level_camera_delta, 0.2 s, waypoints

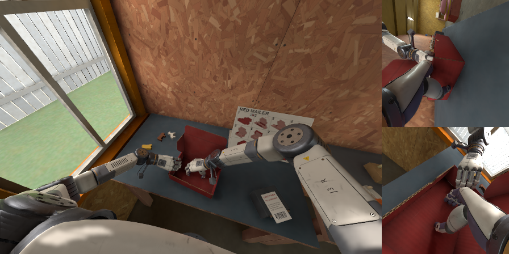R 29 732 320, 0 100 0, -98 0 21, 65, tips 20 7 124, 21 87 125, 4 86 125, -12 87 122, -27 89 109. L -88 724 377, 51 75 43, -81 24 54, 5, tips 15 -37 123, 21 -56 124, 4 -58 123, -13 -58 121, -27 -61 109. Camera 749, 0 72 70, 100 0 0

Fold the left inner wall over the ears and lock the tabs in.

R504513500500499500498t495501501i500499500m500499501r500500500l500500500 L501506501498503496495t506472487i500507497m501500500r500504498l500504499
